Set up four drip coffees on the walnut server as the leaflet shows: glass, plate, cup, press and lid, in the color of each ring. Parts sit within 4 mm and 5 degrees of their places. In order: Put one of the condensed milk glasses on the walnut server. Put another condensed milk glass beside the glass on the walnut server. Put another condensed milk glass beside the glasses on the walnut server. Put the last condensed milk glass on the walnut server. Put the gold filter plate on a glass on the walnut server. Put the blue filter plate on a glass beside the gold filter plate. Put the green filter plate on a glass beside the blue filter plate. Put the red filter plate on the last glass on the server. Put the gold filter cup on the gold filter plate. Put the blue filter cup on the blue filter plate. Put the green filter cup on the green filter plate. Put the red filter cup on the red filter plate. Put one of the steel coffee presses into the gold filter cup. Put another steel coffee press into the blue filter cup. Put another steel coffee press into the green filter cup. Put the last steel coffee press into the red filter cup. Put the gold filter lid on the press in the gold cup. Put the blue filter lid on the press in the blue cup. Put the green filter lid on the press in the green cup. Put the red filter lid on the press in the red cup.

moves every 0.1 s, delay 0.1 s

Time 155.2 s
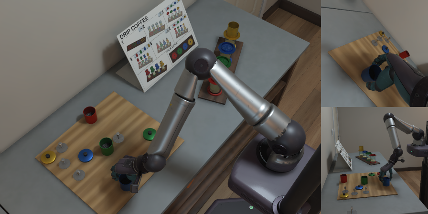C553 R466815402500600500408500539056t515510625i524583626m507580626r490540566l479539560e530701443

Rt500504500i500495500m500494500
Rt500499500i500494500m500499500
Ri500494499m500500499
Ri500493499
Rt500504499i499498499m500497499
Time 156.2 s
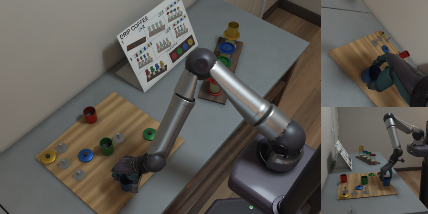C553 R466815402500600500408500539047t515512624i524575625m507574625r490540563l479539557e530701443

R505482506l500500498
R512473515500501501500m500492498r500500497l500500498
R521468528500503501500
R530468542500506500500r500501497l500501498e541467519
R537473552500508500500
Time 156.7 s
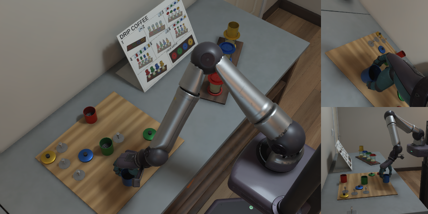C553 R470807407500600500409499541047t515512624i523574626m506574625r490540559l479539554e539691447

R541479558500509500500
R543483560500510500500r500501499l500501499
R543486561500512500500
R544488561500513499500
R544489561500513499500t500515499r500501499l500501499
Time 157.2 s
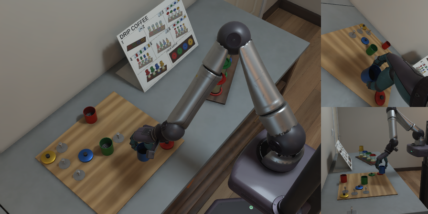C553 R484800428499600500414499551047t515512624i523574626m506574625r490541557l478541552e555682453

R544490562500514500500
R544490562500514500500
R544490562500515500500t500516498r499501499
R544489561500516500500
R544489561500516500500
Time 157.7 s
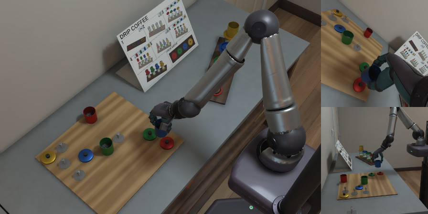C553 R502795456500600500427500569047t515512624i523574626m506574625r490542556l478542551e577672455

R544489562500517500500
R544489562500517500500
R544489562500517499500
R544489561501517499500
R544489561501517500500
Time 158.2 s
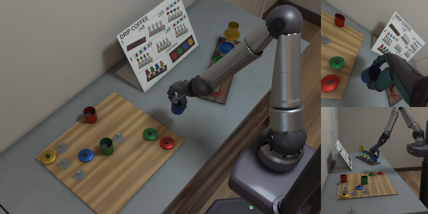C553 R518792479500600500443500582047t515512624i523574626m506574625r490543556l478542551e588668452

R543489561501517500500
R544489562500516500500
R543489562500516500500
R544489562500516500500
R543489561501516500500e514505508
